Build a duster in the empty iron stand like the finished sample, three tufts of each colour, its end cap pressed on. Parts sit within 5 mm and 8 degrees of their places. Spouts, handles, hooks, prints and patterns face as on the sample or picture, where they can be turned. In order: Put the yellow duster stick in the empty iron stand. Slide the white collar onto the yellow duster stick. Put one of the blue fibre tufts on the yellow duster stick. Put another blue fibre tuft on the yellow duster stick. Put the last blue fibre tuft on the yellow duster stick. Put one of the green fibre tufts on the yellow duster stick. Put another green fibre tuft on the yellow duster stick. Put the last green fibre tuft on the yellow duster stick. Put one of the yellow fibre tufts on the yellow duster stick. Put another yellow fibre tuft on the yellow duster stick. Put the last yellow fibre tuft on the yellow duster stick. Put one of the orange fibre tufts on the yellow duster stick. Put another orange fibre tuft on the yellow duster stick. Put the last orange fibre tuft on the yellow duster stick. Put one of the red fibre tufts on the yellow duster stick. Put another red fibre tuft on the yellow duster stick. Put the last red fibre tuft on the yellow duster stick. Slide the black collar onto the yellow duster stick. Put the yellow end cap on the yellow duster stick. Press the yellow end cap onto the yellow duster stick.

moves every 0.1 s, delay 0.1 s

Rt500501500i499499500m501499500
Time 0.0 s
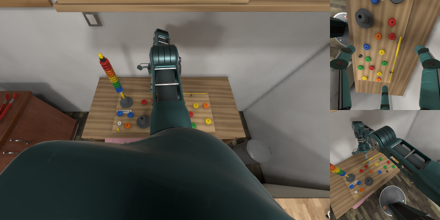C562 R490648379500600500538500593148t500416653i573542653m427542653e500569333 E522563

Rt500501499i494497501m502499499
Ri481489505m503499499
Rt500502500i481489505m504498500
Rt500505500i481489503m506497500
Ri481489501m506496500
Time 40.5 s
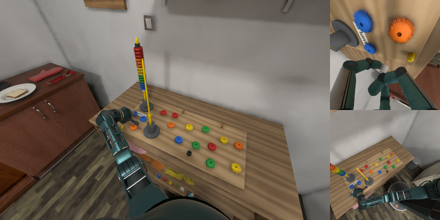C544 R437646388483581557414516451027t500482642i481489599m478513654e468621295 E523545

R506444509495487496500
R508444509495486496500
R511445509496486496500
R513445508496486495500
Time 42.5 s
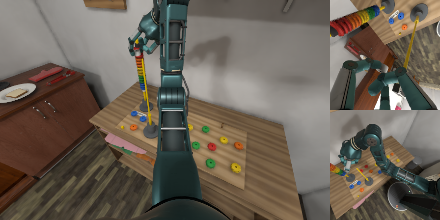C544 R477543379443580518493516402027t500482642i481489599m478513654e508562328 E523545

R512499482500494503500
R505502491
hold
R499500500499499500500
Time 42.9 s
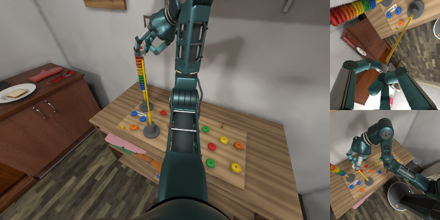C544 R482541370438577513501517401027t500482642i481489599m478513654e516563327 E523545

hold
R500500500
R500501500
R499505500
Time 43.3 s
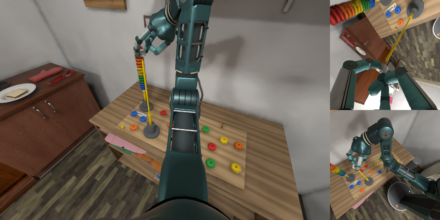C544 R482541370438577512502516401027t500482642i481489599m478513654e516563327 E523545

R499510500
R499512500
R500511500
R500509500
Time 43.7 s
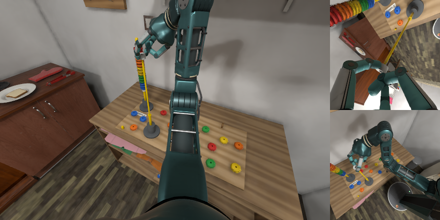C544 R482545370438577512502516401027t500482642i481489599m478513654e516566327 E523545

R500508500
R500505500
hold
R500500500
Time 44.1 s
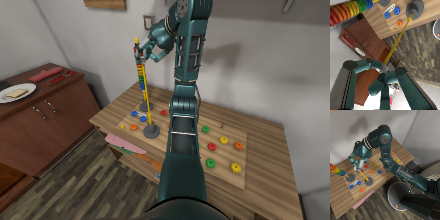C544 R482548370437577512502516401027t500482642i481489599m478513654e516570327 E523545

hold
R500501500
R500509499500502500500
R500520499500503500500
R500534499499505500500
R500544499499506500500
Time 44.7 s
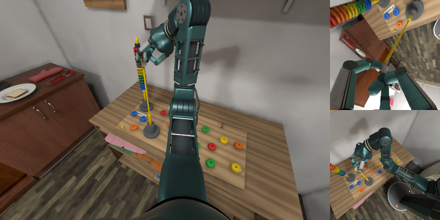C544 R482552370438577513499516401027t500482642i481489599m478513654e515574327 E523545

R500552499499508501500
R500556499499508501500
R499557499499508501500
R499557498499508500500
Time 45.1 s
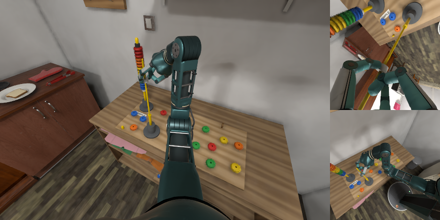C544 R482573369439577519489515402027t500482642i481489599m478513654e513594322 E523545

R499557498499509500500
R500557499499509501500
R500557499499508501500
R500557499499508501500
